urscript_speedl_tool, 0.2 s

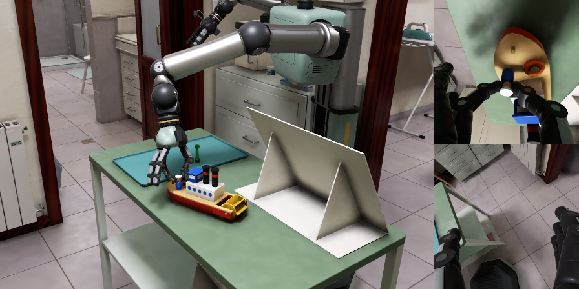R -109 351 2118, -64 73 -24, -14 20 97, 126, tips 0 -75 145, 23 74 147, 0 74 147, -23 74 147. L -111 571 1171, 16 93 -34, 84 5 54, 9, tips 0 15 145, 23 -79 145, 0 -12 146, -23 -79 145. Base. Camera 654, 0 37 93, 100 -1 0

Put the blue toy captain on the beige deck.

speedl(in_tool([0.000, 0.000, 0.000, 0.00, 0.00, 0.00]), a=5) # right
rq_move(0) # right
set_thumb([0.000, 0.000, 0.000]) # right
set_index([0.000, 0.000, 0.000]) # right
set_middle([0.000, 0.000, 0.000]) # right
set_ring([0.000, 0.000, 0.000]) # right
speedl(in_tool([0.005, -0.001, 0.024, 0.00, 0.00, 0.00]), a=5) # left
rq_move(255) # left
set_thumb([0.000, 0.000, 0.000]) # left
set_index([0.000, 0.000, 0.000]) # left
set_middle([0.000, 0.000, 0.000]) # left
set_ring([0.000, 0.000, 0.000]) # left
set_base([0.000, 0.000, 0.00])
